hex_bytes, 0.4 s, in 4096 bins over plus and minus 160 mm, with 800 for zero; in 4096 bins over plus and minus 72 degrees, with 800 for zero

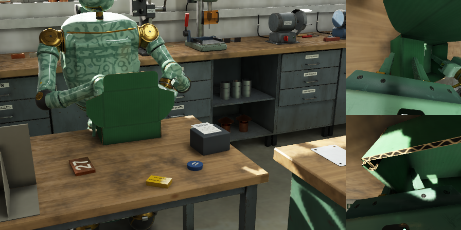R -315 619 1604, -3 90 -43, 95 15 26, 36. L -79 554 1674, -32 80 -51, -91 -42 -8, 46. Base. Camera 644, 0 32 95, 100 2 0

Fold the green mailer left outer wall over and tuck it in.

800800800800800800AB57587F291F95B8028049DC800800800
